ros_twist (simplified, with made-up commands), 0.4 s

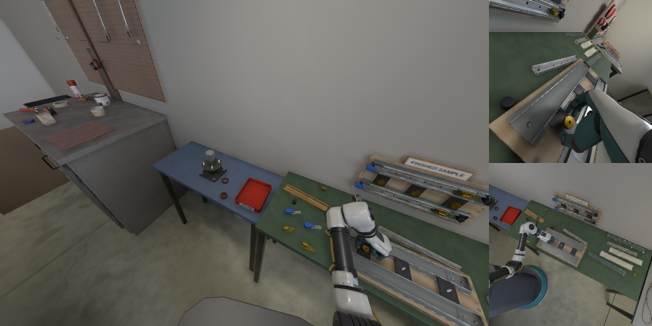R 438 -389 40, -1 0 -100, -16 -99 0, 37, tips 15 21 124, 24 73 125, 6 73 125, -10 41 63, -22 40 57. Base. Camera 75 14 698, 75 16 -64, 20 -98 0

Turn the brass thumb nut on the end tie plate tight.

twist: {linear: {x: 0.000, y: -0.002, z: -0.001}, angular: {x: 0.01, y: 0.01, z: 1.34}}
gripper: {position: 0.037}
thumb: {thumb_x: 0.000, thumb_y: 0.000, thumb_z: 0.000}
index: {index_x: 0.000, index_y: 0.000, index_z: 0.000}
middle: {middle_x: 0.000, middle_y: 0.000, middle_z: 0.000}
ring: {ring_x: 0.000, ring_y: 0.000, ring_z: 0.003}
little: {little_x: 0.000, little_y: 0.000, little_z: 0.000}
cmd_vel: {linear: {x: 0.000, y: 0.000}, angular: {z: 0.000}}
